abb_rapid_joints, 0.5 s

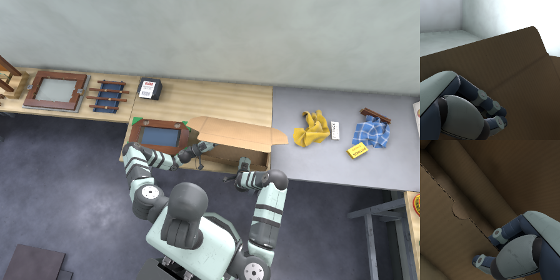R joints 100 -10 29 102 22 55 -4, 493 23 70, 29 11 -95, 90 29 31, 0, tips 13 30 104, 19 41 105, 5 41 105, -9 34 53. L joints 52 56 66 102 -67 -9 -131, 502 153 202, 82 -46 -33, -18 35 -92, 0, tips 12 -30 104, 18 -38 104, 5 -40 105, -9 -35 50. Torso joints 779. Base. Camera 75 -93 1397, 31 23 -92, 51 -86 -4
T_ROB_R: MoveAbsJ [100.5,-10.3,29.0,102.0,22.4,55.4,-4.2], vmax, fine, tool0;
T_ROB_R: g_MoveTo 0.0;
T_ROB_R: Set_thumb [12.7,30.4,104.3];
T_ROB_R: Set_index [19.2,41.4,105.3];
T_ROB_R: Set_middle [5.5,41.2,104.6];
T_ROB_R: Set_ring [-8.5,34.0,52.5];
T_ROB_L: MoveAbsJ [52.4,55.7,66.4,102.4,-67.1,-9.0,-131.4], vmax, fine, tool0;
T_ROB_L: g_MoveTo 0.0;
T_ROB_L: Set_thumb [12.0,-29.9,103.5];
T_ROB_L: Set_index [18.4,-37.6,103.9];
T_ROB_L: Set_middle [4.7,-39.6,104.6];
T_ROB_L: Set_ring [-8.6,-34.9,50.2];
Set_torso [779.3];
Set_base [0.0,0.0,0.0];

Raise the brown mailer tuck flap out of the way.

T_ROB_R: MoveAbsJ [100.5,-10.3,29.0,102.0,22.3,55.7,-4.3], vmax, fine, tool0;
T_ROB_R: Set_thumb [15.0,50.7,95.6];
T_ROB_R: Set_index [16.8,31.0,101.1];
T_ROB_R: Set_middle [4.2,33.3,100.0];
T_ROB_R: Set_ring [-8.5,35.9,46.9];
T_ROB_L: MoveAbsJ [53.9,56.3,66.6,102.8,-65.9,-8.4,-130.7], vmax, fine, tool0;
T_ROB_L: Set_thumb [12.7,-30.9,103.0];
T_ROB_L: Set_index [18.8,-38.9,103.5];
T_ROB_L: Set_middle [4.4,-38.9,103.9];
